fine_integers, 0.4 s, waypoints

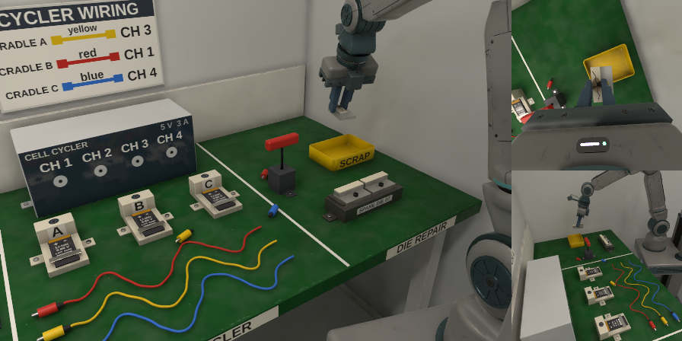R 593 26 157, 34 1 -94, 0 -100 -1, 16. Camera -254 433 489, 85 -21 -47, -25 -97 -2
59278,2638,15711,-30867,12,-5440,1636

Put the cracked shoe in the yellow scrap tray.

62775,-193,8158,-30896,361,-5601,13
